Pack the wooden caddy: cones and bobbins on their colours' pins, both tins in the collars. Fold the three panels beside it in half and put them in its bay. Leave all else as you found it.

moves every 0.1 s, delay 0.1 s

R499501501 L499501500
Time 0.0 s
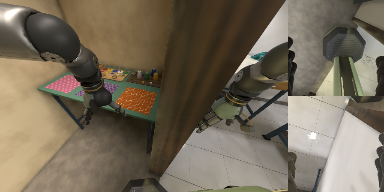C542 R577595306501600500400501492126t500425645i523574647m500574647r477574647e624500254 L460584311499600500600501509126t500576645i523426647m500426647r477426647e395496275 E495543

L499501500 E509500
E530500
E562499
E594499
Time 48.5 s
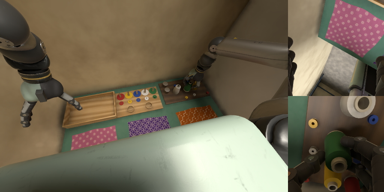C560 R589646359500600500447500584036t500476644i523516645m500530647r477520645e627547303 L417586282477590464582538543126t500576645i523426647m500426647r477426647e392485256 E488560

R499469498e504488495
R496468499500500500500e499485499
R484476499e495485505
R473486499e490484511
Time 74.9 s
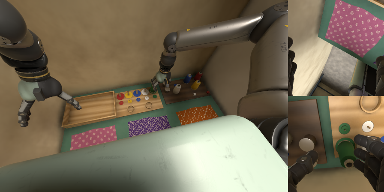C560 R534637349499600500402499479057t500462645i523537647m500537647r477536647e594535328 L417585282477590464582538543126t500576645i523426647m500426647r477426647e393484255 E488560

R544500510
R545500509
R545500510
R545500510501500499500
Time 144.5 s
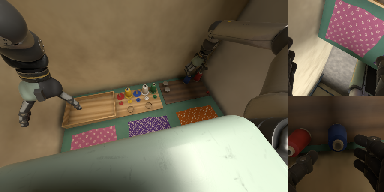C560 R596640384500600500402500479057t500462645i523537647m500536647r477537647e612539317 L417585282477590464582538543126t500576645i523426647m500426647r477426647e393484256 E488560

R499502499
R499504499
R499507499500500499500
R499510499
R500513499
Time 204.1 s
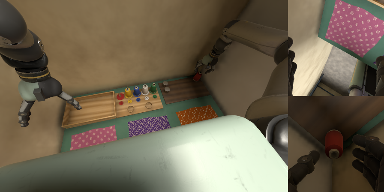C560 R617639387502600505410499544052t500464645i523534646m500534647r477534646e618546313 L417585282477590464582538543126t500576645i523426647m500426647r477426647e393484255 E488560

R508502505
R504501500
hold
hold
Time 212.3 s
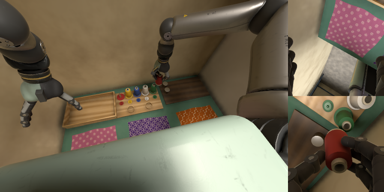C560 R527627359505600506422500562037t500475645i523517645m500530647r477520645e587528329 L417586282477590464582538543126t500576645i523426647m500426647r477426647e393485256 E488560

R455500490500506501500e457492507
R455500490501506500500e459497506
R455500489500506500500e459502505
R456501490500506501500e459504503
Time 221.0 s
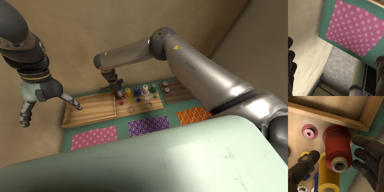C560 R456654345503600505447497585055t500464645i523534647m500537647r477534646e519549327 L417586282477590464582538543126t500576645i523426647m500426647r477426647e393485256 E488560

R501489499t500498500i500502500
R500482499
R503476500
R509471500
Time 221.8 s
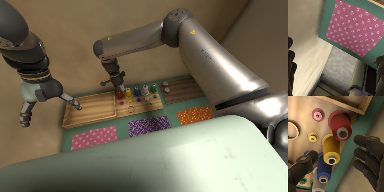C560 R464638346502600505439497579057t500462645i523536647m500536646r477536646e527539331 L417586282477590464582537543126t500576645i523426647m500426647r477426647e393485256 E488560

R542501505499483499500
R544501505499483499500
R543501505499483500500
R543501505499484500500
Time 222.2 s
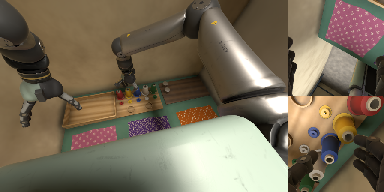C560 R481638348501600504421498561057t500462645i523536647m500536646r477536647e543534334 L417586282477590464582537543126t500576645i523426647m500426647r477426647e393485256 E488560

R543501505499484500500e538491501
R543501505499483500500e537490499
R542501505500483500500e535490497
R542501505500484499500
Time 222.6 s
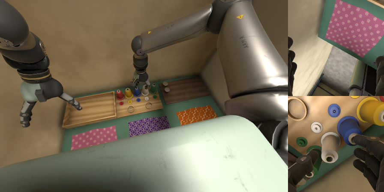C560 R500639351500600503408499539057t500462645i523536647m500536646r477536647e561531335 L417586282477590464582538543126t500576645i523426647m500426647r477426647e393485256 E488560

R542500505499484499500
R542501505499484500500
R543501506499484500500
R542501505499484499500e536504491
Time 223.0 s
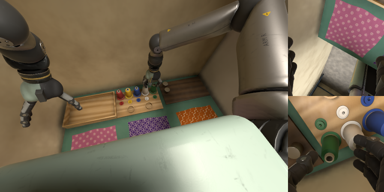C560 R518639353500600502401499515057t500462645i523536647m500536646r477536647e576528332 L417586282477590464582538543126t500576645i523426647m500426647r477426647e393485256 E488560

R541501505500483499500
R536502504500483500500e530506490
R534504505500485500500e529510490
R534511505500490499500e527517491
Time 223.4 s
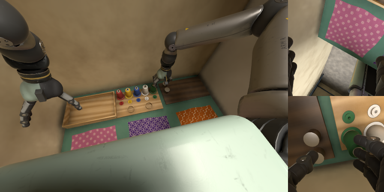C560 R535639356499600501400500490057t500462645i523536647m500536646r477536647e592530328 L417586282477590464582538543126t500576645i523426647m500426647r477426647e393485256 E488560

R534519505500493499500e523519492
R529525504500495500500e516517494
R521527503500497500500e509514497
R512526501e504516500
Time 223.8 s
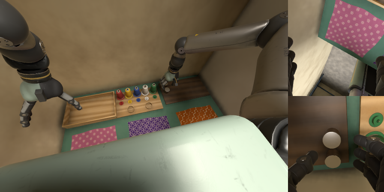C560 R548648358500600500402500480057t500462645i523536647m500536646r477536647e601537324 L417586282477590464582538543126t500576645i523426647m500426647r477426647e393485256 E488560

R505521500e501518501
R501515500e500515501
R500508500e502508500
R500503499
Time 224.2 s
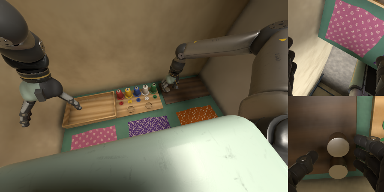C560 R551655358500600500402500479057t500462645i523536647m500536646r477536647e603544324 L417586282477590464582538543126t500576645i523426647m500426647r477426647e393485256 E488560

hold
hold
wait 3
R499501499
hold
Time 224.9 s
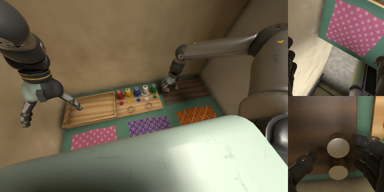C560 R551656358500600500402500479057t500462645i523536647m500536646r477536647e603545324 L417586282477590464582538543126t500576645i523426647m500426647r477426647e393485256 E488560

hold
R500500499
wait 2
R500502499
R500504500
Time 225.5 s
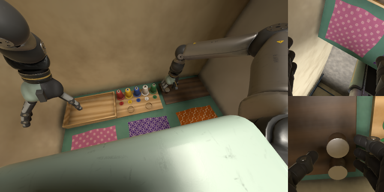C560 R550657358500600500402500479057t500462645i523536647m500536646r477536647e603545324 L417586282477590464582538543126t500576645i523426647m500426647r477426647e393485256 E488560

R500508500500499500500
R500510500
R500512500
R500512500
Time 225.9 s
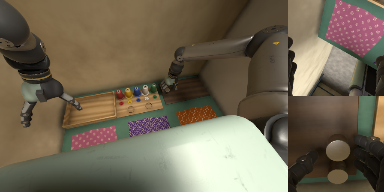C560 R550660359500600500402500479057t500462645i523536647m500536646r477536647e602547325 L417586282477590464582538543126t500576645i523426647m500426647r477426647e393485256 E488560

R500510499
R500506499
R500503499
hold
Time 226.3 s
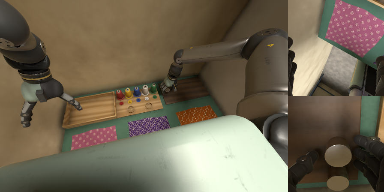C560 R550664359500600500402500479057t500462645i523536647m500536646r477536647e601549326 L417586282477590464582538543126t500576645i523426647m500426647r477426647e393485256 E488560

Rt500501500i500499500m500499500r500498500
Rt500505500i500495500m500495500r500495500
Rt500508500i500492500m500492500r500492500
Rt500511500i500489500m500489500r500489500
Rt500512500i500489500m500489500r500489500
Rt500504499i500498499m500498499r500498499
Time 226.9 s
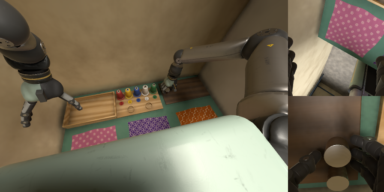C560 R550664359500600500402500479044t500468645i523529647m500530647r477529647e601549326 L417586282477590464582538543126t500576645i523426647m500426647r477426647e393485256 E488560

Rt500507498i500498499m500497499r500498499
Rt500511496i500497498m500493498r500497498
Rt500511497i500496499m500491498r500495499
Rt500511497i500495499m500489498r500495499
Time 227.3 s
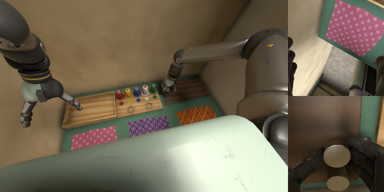C560 R550664359500600500402500479038t500473644i523523646m500529647r477523646e601549326 L417586282477590464582538543126t500576645i523426647m500426647r477426647e393485256 E488560

Rm500488498
Ri500497500m500487498r500497500
Rt500510497m500485497r500497499
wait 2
R500499499
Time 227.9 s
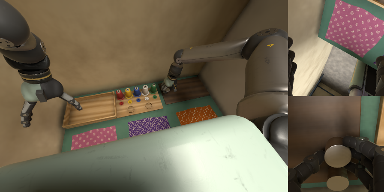C560 R550663359500600500402500479037t500475644i523519645m500529647r477519645e601549326 L417586282477590464582538543126t500576645i523426647m500426647r477426647e393485256 E488560

R500496499
R500491499
R500488499
R500484496
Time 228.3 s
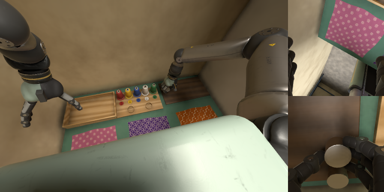C560 R550661359500600500402500479037t500475644i523519645m500529647r477519645e602548325 L417586282477590464582538543126t500576645i523426647m500426647r477426647e393485256 E488560

R499482492500501499500
R498486483
R497491474e507492495
R495496468
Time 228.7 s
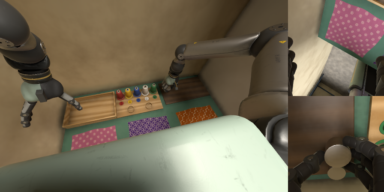C560 R550654355501600500402501480037t500475644i523519645m500529647r477519645e604545324 L417586282477590464582538543126t500576645i523426647m500426647r477426647e393485256 E488560

R491499465
R484500466
R476500470
R469501478
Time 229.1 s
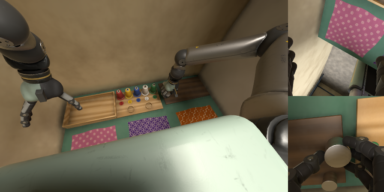C560 R546653341501600501402501480037t500475644i523519645m500529647r477519645e606544323 L417586282477590464582538543126t500576645i523426647m500426647r477426647e393485256 E488560

R464501484e469500517
R461501487499500500500e467501517
R461500488e465501515 Le500500499
R462500488e465501514
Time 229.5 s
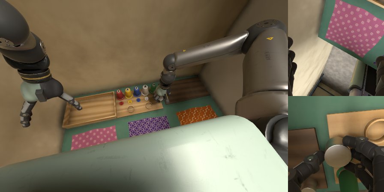C560 R531652333501600500402501479037t500475644i523519645m500529647r477519645e594544329 L417586282477590464582538543126t500576645i523426647m500426647r477426647e393485256 E488560

R462500489500500501500t500510498i500498499m500485496r500498500e464500512
R463502489
R463501489
R463501488
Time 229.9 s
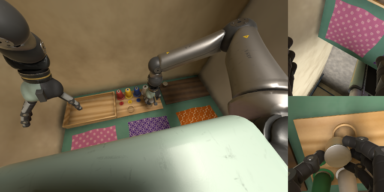C560 R514653329500600500402500480037t500474645i523518645m500529647r477518645e577546335 L417586282477590464582538543126t500576645i523426647m500426647r477426647e393485256 E488560

R463500489
R463500489
R464500489
R468501490e467500500
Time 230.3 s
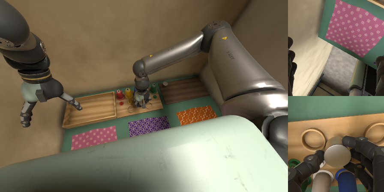C560 R497653324500600500402500480037t500474645i523518645m500529647r477518645e561549337 L417586282477590464582538542126t500576645i523426647m500426647r477426647e393485256 E488560

R471501491
R476502493
R480503494
R484506495
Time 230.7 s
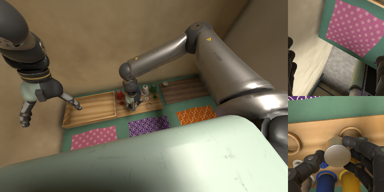C560 R485653321500600500402500480037t500474645i523518645m500529647r477518645e548549336 L417586282477590464582538543126t500576645i523426647m500426647r477426647e393485256 E488560

R489507496
R493506497
R497504499
R499502499
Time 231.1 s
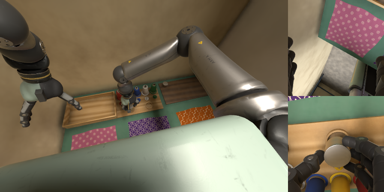C560 R479655319500600500402500480037t500474645i523518645m500529647r477518645e542552335 L417586282477590464582538543126t500576645i523426647m500426647r477426647e393485256 E488560

R500501499
hold
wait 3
R502501500
hold
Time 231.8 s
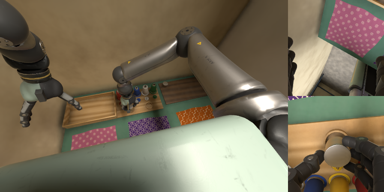C560 R478656319500600500402500480037t500474645i523518645m500529647r477518645e542552335 L417586282477590464582538543126t500576645i523426647m500426647r477426647e393485256 E488560

hold
hold
R500501498
R500501496
R500502496
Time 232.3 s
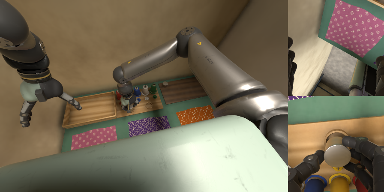C560 R478656319500600500402500480037t500474645i523518645m500529647r477518645e542552335 L417586282477590464582538543126t500576645i523426647m500426647r477426647e393485256 E488560

R501503498
R501503499
R501503499
R500504499
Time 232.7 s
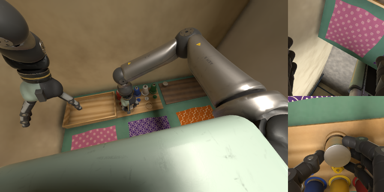C560 R478657318500600500402500480037t500474645i523518645m500529647r477518645e541553335 L417586282477590464582538543126t500576645i523426647m500426647r477426647e393485256 E488560

R500504500
R501503500
R501503499
R501503499
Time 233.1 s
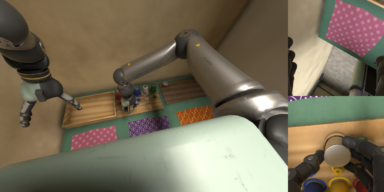C560 R478659318500600500402500480037t500474645i523518645m500529647r477518645e541554335 L417586282477590464582538543126t500576645i523426647m500426647r477426647e393485256 E488560

R501503499
R501504499
R500504499
R500503499
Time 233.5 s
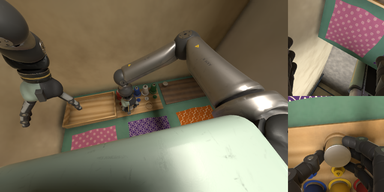C560 R478660318500600500402500480037t500474645i523518645m500529647r477518645e541555335 L417586282477590464582538543126t500576645i523426647m500426647r477426647e393485256 E488560

R501504499
R501500499
hold
hold
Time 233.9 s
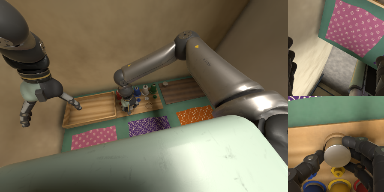C560 R478660318500600500402500479037t500474645i523518645m500529647r477518645e541555335 L417586282477590464582538543126t500576645i523426647m500426647r477426647e393485256 E488560

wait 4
R500501499
hold
R501502499
R501502499
R501502500
